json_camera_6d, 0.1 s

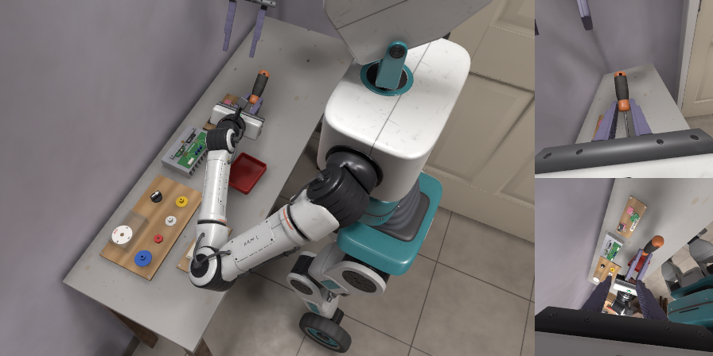R -72 -328 1132, -23 86 45, 97 21 9, 56. L -40 -220 1262, 27 -52 81, 93 37 -7, 26. Base. Camera 1887, -1 -53 -85
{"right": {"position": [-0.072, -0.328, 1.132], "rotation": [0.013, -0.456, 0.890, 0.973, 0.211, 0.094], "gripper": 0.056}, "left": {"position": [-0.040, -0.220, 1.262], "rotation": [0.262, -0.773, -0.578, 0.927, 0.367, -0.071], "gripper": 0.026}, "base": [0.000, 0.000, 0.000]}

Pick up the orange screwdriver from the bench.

{"right": {"position": [-0.071, -0.328, 1.132], "rotation": [0.013, -0.457, 0.889, 0.973, 0.211, 0.094], "gripper": 0.056}, "left": {"position": [-0.065, -0.217, 1.231], "rotation": [0.220, -0.651, -0.726, 0.948, 0.317, 0.004], "gripper": 0.000}, "base": [0.000, 0.000, 0.000]}
